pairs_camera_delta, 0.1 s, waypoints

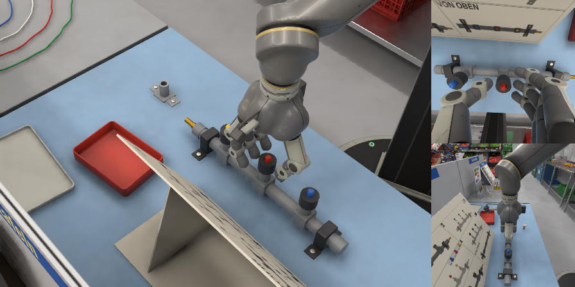R 93 29 987, -3 65 76, -69 -56 46, 42, tips 0 -34 176, 30 31 178, 0 32 178, -30 31 178. Camera 865, 3 -65 -76

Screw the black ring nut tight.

position x=+0 y=+0 z=+0 rotation rx=+1.2 ry=-32.6 rz=-38.0 grip=-1 thumb thumb_x=+0 thumb_y=+0 thumb_z=+0 index index_x=+0 index_y=+0 index_z=+0 middle middle_x=+0 middle_y=+0 middle_z=+0 ring ring_x=+0 ring_y=+0 ring_z=-1
